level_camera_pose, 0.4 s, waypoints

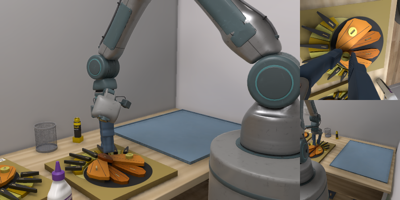R -127 391 979, 5 99 -16, 29 -17 -94, 23. Base. Camera 472, 0 24 97, 100 0 0
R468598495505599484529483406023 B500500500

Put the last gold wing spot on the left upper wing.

R462600478503598483520482404016
